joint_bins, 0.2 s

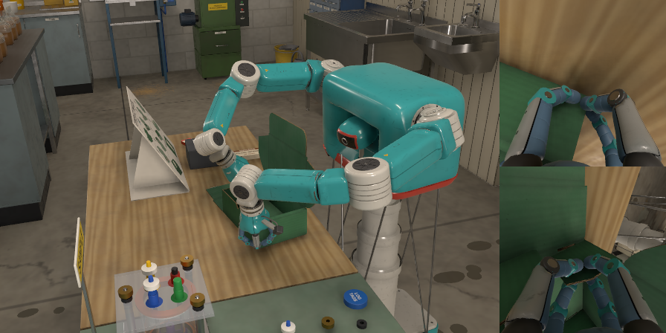R joints 99 27 -107 67 -36 86 86, 419 -79 60, -60 7 -80, -58 64 50, 4, tips 0 -9 121, 11 0 124, 0 8 123, -9 0 123. L joints 80 43 -77 78 -78 80 115, 504 158 24, -18 -18 -97, 38 90 -23, 5, tips 0 5 115, 13 0 119, 0 -14 119, -12 0 118. Torso joints 375. Base. Camera 911 1197 777, -32 -85 -43, -93 37 -3

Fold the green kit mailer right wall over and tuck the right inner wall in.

128 128 128 128 128 128 129 22 128 123 129 133 128 128 128 134 128 122 128 128 128 128 128 128 128 128 128 0 128 128 128 129 128 128 128 128 127 128 127 128 128 128 128 128
